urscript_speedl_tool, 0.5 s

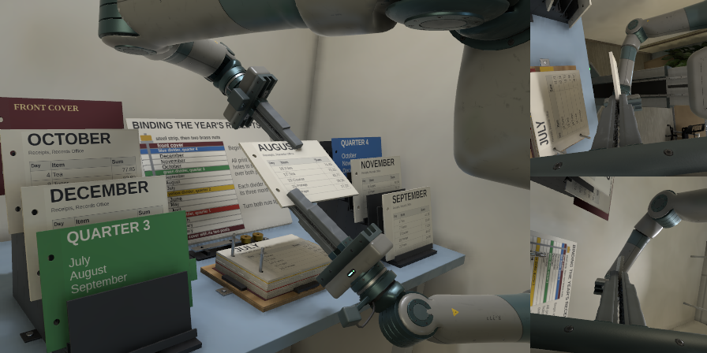R 68 196 738, -71 -56 42, 39 -82 -42, 4. L 67 125 877, 68 56 -47, 39 -82 -42, 4. Base. Camera 383, 2 21 98, 100 -10 0

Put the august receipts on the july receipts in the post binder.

speedl(in_tool([0.000, 0.000, 0.000, 0.00, 0.00, 0.00]), a=5) # right
rq_move(255) # right
speedl(in_tool([0.007, 0.000, -0.034, 0.00, 0.00, 0.00]), a=5) # left
rq_move(218) # left
set_base([0.000, 0.000, 0.000])
